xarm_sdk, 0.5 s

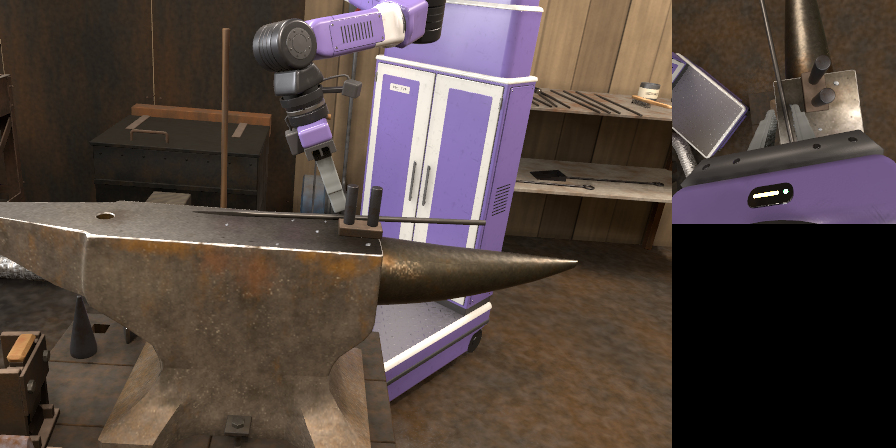R 679 440 376, -30 24 -92, 64 77 -1, 28. Camera 1385 1080 713, -69 -62 -37, -69 72 8
arm.set_servo_cartesian([678.6, 440.1, 375.9, -179.7, -22.9, 140.1])
arm.set_gripper_position(215)

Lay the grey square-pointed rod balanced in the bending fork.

arm.set_servo_cartesian([677.5, 442.6, 354.1, -179.8, -21.8, 140.2])
